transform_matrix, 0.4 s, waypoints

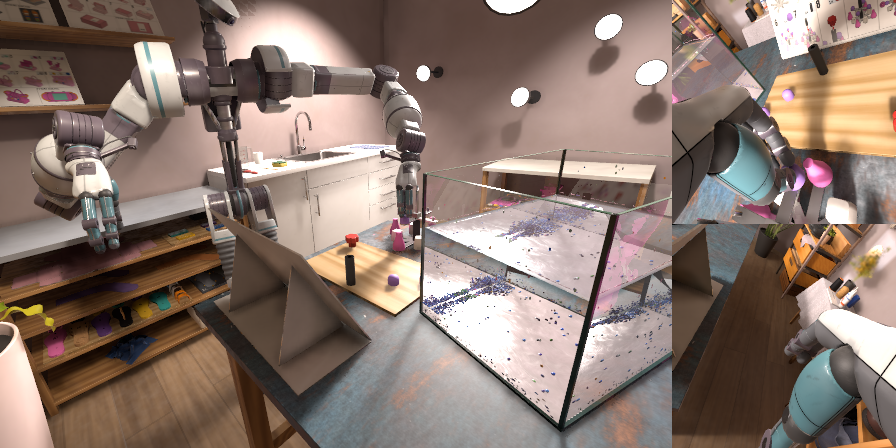R 447 -363 252, 0 0 -100, 100 0 0, 119, tips 21 -14 152, 30 130 154, 6 130 155. L 478 455 135, 0 -1 -100, -77 63 -1, 3, tips 22 -47 152, 30 -68 153, 6 -71 153. Camera 1262 -199 470, -84 42 -34, 47 88 -7
right matrix: 0.001 1.000 0.000 0.447 1.000 -0.001 0.000 -0.363 0.000 0.000 -1.000 0.252; gripper: 0.119; thumb: 0.021 -0.014 0.152; index: 0.030 0.130 0.154; middle: 0.006 0.130 0.155
left matrix: -0.634 -0.773 0.004 0.478 -0.773 0.634 -0.008 0.455 0.004 -0.008 -1.000 0.135; gripper: 0.003; thumb: 0.022 -0.047 0.152; index: 0.030 -0.068 0.153; middle: 0.006 -0.071 0.153

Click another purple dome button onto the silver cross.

right matrix: 0.000 1.000 -0.001 0.447 1.000 0.000 0.000 -0.362 0.000 -0.001 -1.000 0.252
left matrix: -0.635 -0.773 -0.002 0.477 -0.773 0.635 -0.007 0.456 0.006 -0.003 -1.000 0.113; gripper: 0.002; thumb: 0.022 -0.048 0.152; index: 0.030 -0.069 0.153; middle: 0.006 -0.071 0.154
